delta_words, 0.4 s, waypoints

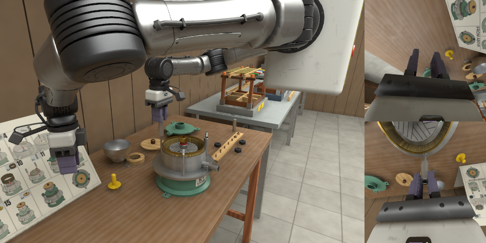R -79 277 818, -1 100 0, -52 -1 -86, 16. L -287 316 546, 0 100 0, -24 0 97, 30. Base. Camera 505, 0 34 94, 100 -1 0

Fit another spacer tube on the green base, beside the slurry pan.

R down 47 tipaway 0 close 16 L right 0 B500500500
